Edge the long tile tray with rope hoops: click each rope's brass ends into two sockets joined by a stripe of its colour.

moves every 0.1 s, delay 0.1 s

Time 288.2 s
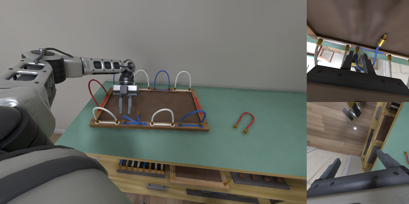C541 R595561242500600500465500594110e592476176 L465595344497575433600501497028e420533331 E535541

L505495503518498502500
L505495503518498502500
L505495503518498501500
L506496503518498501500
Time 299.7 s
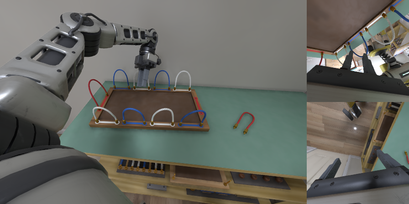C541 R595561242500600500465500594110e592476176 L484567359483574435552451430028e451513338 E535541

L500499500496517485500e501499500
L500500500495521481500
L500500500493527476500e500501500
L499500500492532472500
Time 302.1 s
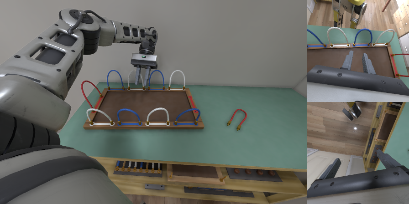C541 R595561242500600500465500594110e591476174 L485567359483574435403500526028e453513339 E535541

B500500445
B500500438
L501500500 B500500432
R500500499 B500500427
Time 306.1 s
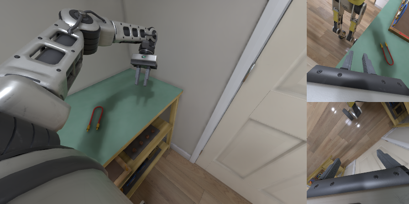C541 R595561242500600500465500594110e593476179 L484567359483574435403500525028e447513337 E535541

L499500500 B500500572
B500500569
B500500563
R500500500 B500500554
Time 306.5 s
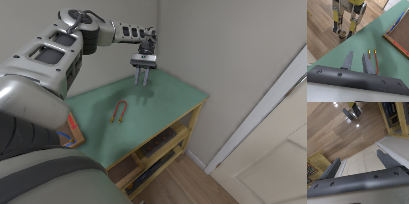C541 R595561242500600500465500594110e593476179 L484567359483574435403500525028e448513337 E535541

L501499500 B500500542
B500500528
R500500499 B500500512
R500500498 L502500499
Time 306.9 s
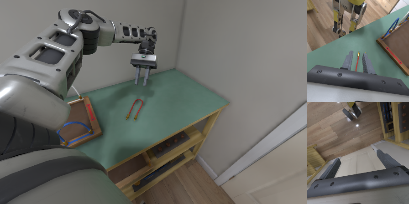C541 R595561242500600500465500594110e592476176 L484567359483574435403500525028e451513338 E535541

hold
hold
hold
L499506499
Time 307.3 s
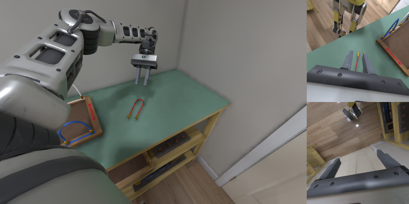C541 R595561242500600500465500594110e592477176 L484567359483574435403500525028e451513338 E535541

L498514497
L495525495500499500500
L494534494e489517502
L493540493500499500500
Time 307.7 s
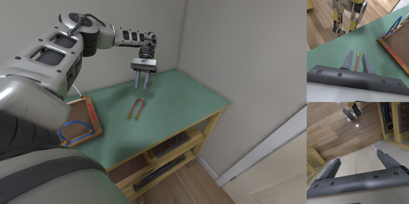C541 R595561242500600500465500594110e592477176 L483575357484574435403500525028e448517339 E535541

L493542493500499500500
L493542493500498500500
L493541493e494522501
L493539493e494521501
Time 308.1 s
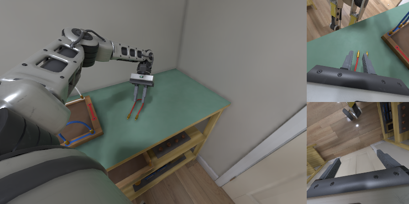C541 R595561242500600500465500594110e592477176 L480590355484574435403500523028e446523339 E535541

L494536493500499500500
L496529494
L498521496
L499513497
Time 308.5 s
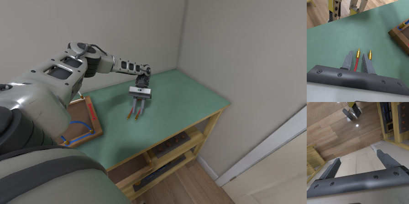C541 R595561242500600500465500594110e592477176 L478607351485574434402500522028e445533339 E535541

L500507499
L500503499
hold
hold
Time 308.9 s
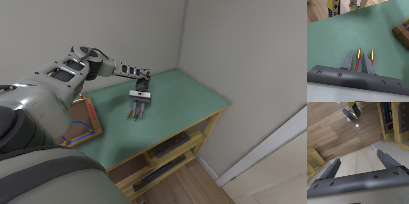C541 R595561242500600500465500594110e592477176 L478610351485574434402500522028e445534339 E535541

hold
L500500500500500500471
hold
hold
hold
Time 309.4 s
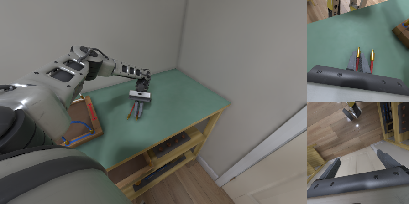C541 R595561242500600500465500594110e592477176 L478610351485574434402500522011e445534339 E535541

hold
hold
L500497500
L500494500
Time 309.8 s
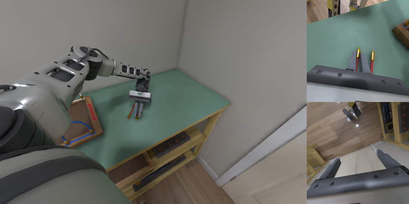C541 R595561242500600500465500594110e592477176 L478609351485574434402500522011e445533339 E535541

L500488501501500500500
L500483500
L500476500502499500500
L500469500504499500500
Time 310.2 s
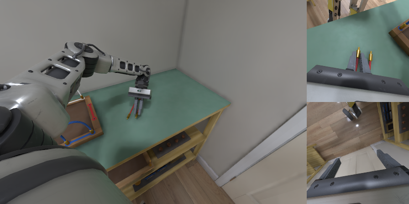C541 R595561242500600500465500594110e592477176 L478602351486575436402499521011e441529338 E535541

L500461500506499499500
L500456500508498499500e477473492
L499452500510497500500e477471490
L500450500512497500500
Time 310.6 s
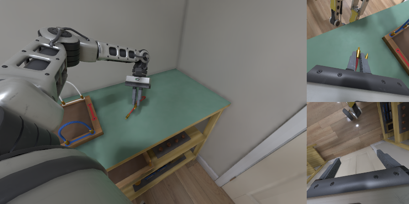C541 R595561242500600500465500594110e592477176 L478584351488583445402498518011e432518335 E535541

L500449500513497499500
L500448500513496499500
L501449502513495499500
L503452505513495499500
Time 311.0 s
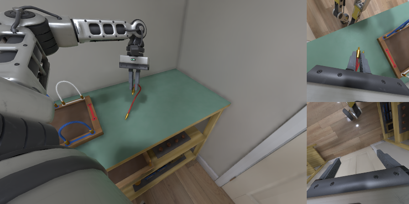C541 R595561242500600500465500594110e592477176 L478561351492592463401496512011e423511330 E535541

L505457509512493498500e497483493
L507462513510491498500
L509469516508489498500
L510476518506487498500
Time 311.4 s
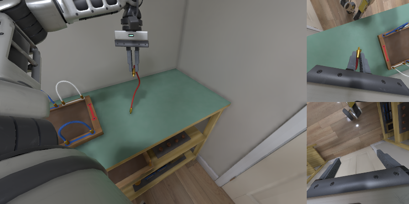C541 R595561242500600500465500594110e592477176 L481545356499597477400498498011e423504328 E535541

L510483518504485499500
L509489517503483500500
L508493514502482500500
L506496510500481501500
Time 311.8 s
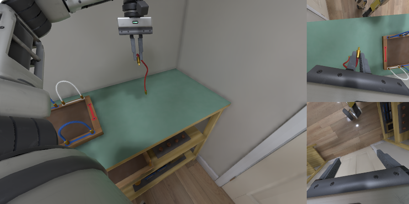C541 R595561242500600500465500594110e592476176 L484539363505598482404500474011e427501329 E535541

L503499505499481502500
L501500502499481503500e501495498
L500500500499478504500
L500499500499474505500
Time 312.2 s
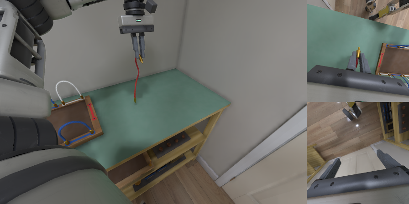C541 R595561242500600500465500594110e592476176 L485538365506598482416495446011e429500329 E535541

L500500500499468506500
L500500500498462507500
L500500500497459507500e500494497
L500500500498460507500
